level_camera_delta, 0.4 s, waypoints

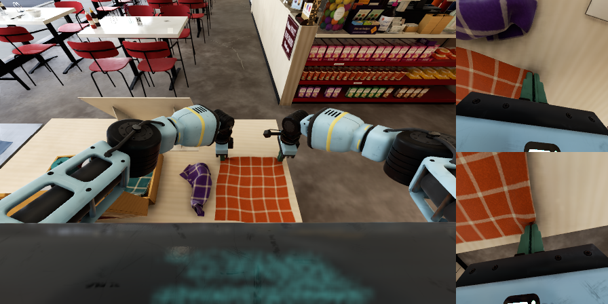R 233 596 438, -1 100 0, 1 1 100, 2. L -24 602 447, -1 100 -1, 0 1 100, 2. Base. Head 0 52. Camera 624, 0 78 62, 100 0 0

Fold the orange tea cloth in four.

R499480508500499500501 L496475507499500500501 E499500
